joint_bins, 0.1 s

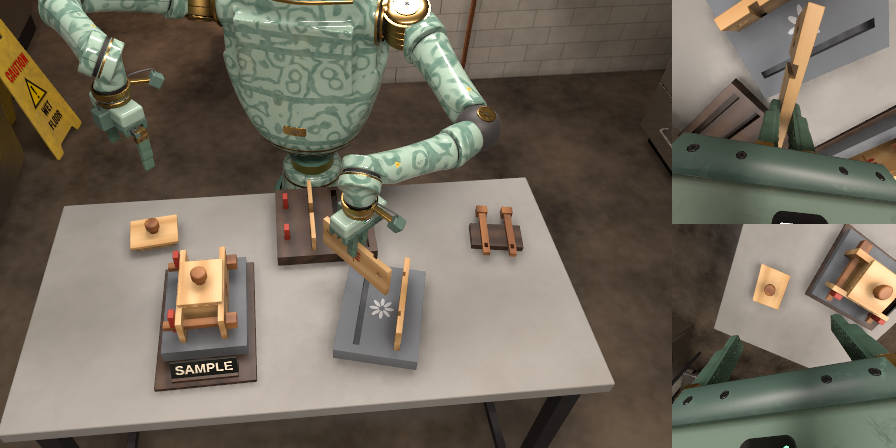R joints 120 44 -107 96 -107 109 -135, 481 -236 1169, 0 0 -100, 51 86 0, 110. L joints 73 42 -70 93 116 -118 -36, 494 228 1003, -3 -2 -100, 82 -57 -1, 12. Torso joints 392. Base. Camera 1300 371 1968, -66 -15 -74, -23 97 0

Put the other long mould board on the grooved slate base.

128 128 128 128 128 128 128 255 126 124 133 118 126 125 97 0 128 128 128 128
